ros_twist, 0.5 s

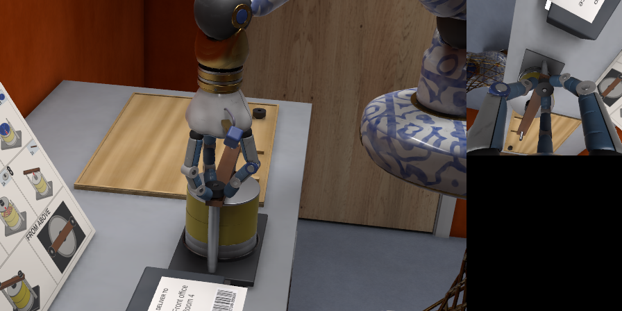R 445 480 954, 0 0 -100, 99 -16 0, 24, tips 0 -19 146, 19 6 145, -15 12 145. Base. Camera 309 1409 1459, 11 -89 -44, -99 -14 5

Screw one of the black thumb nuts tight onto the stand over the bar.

twist: {linear: {x: 0.000, y: -0.001, z: 0.001}, angular: {x: 0.00, y: 0.01, z: -0.58}}
gripper: {position: 0.008}
thumb: {thumb_x: 0.000, thumb_y: 0.000, thumb_z: 0.000}
index: {index_x: -0.004, index_y: 0.008, index_z: 0.000}
middle: {middle_x: -0.003, middle_y: -0.005, middle_z: 0.001}
cmd_vel: {linear: {x: 0.000, y: 0.000}, angular: {z: 0.000}}
